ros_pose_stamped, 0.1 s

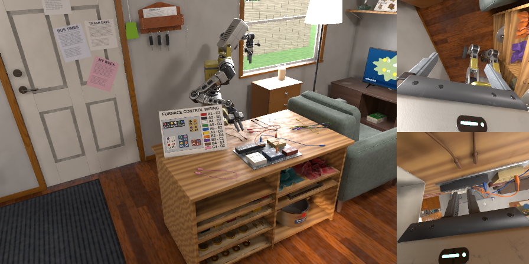R 111 -580 85, 31 -76 -57, 93 37 0, 20. L 283 288 349, 0 0 -100, 0 -100 0, 110. Base. Camera -98 -2383 990, -4 89 -45, 100 2 -5
right_pose: {position: {x: 0.1113, y: -0.5799, z: 0.0854}, orientation: {x: 0.496, y: 0.735, z: -0.259, w: 0.384}}
right_gripper: {position: 0.0196}
left_pose: {position: {x: 0.2828, y: 0.2880, z: 0.3486}, orientation: {x: -1.000, y: 0.000, z: 0.000, w: 0.000}}
left_gripper: {position: 0.1100}
base: {forward: 0.0000, left: 0.0000, turn_left: 0.000}

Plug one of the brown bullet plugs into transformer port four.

right_pose: {position: {x: 0.1113, y: -0.5799, z: 0.0694}, orientation: {x: 0.496, y: 0.735, z: -0.259, w: 0.384}}
right_gripper: {position: 0.0576}
